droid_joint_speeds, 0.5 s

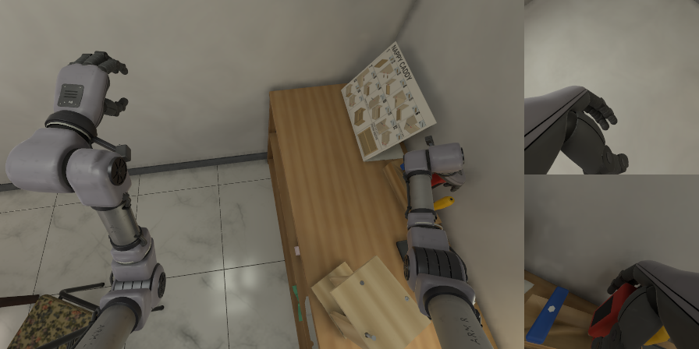R joints 31 23 51 -16 -74 82, 540 -598 953, 5 0 -100, 2 -100 0, 67, tips 14 6 124, 24 87 125, 5 88 125, -14 88 121, -38 93 107. L joints 23 8 131 5 -69 0, 581 294 1331, 74 4 -67, -67 9 -73, 45, tips 15 -17 124, 23 -77 125, 5 -77 125, -13 -77 122, -34 -77 110. Torso joints 599. Base. Head 0 66. Camera 220 0 1689, 41 0 -91, 0 -100 0

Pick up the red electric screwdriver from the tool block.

[-0.13, 0.06, 0.20, 0.16, 0.08, -0.15, 0.31, 0.000, 0.000, 0.000, 0.000, 0.000, 0.000, 0.000, -0.002, 0.000, 0.000, 0.000, 0.000, 0.001, -0.005, 0.003, 0.00, 0.00, 0.00, 0.00, 0.00, 0.00, 0.52, 0.000, 0.000, 0.000, 0.000, 0.000, 0.000, 0.000, 0.000, 0.000, 0.000, 0.000, 0.000, 0.000, 0.000, 0.000, 0.000, 0.000, 0.000, 0.000, 0.00, 0.00]
